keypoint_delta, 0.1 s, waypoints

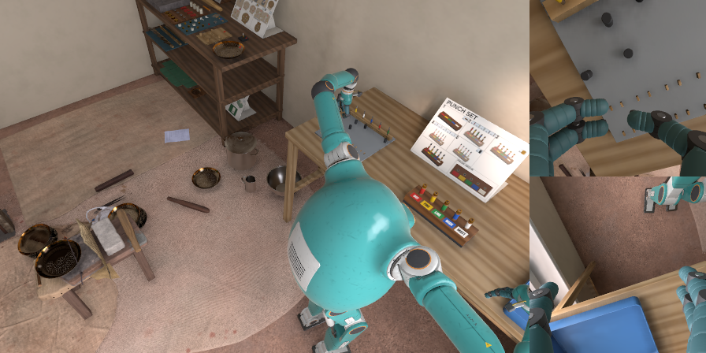R 719 1067 397, 0 100 0, -32 0 95, 126, tips 0 -75 146, 12 74 147, -12 74 147. L 402 1197 1488, -1 100 5, 19 5 -98, 17, tips 0 18 130, 12 -17 130, -12 -16 130. Base. Camera 1306, 0 75 66, 100 0 0

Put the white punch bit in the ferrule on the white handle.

R499500500 L495500507499500501499500501t500499499i500500501m500501500 B500500500
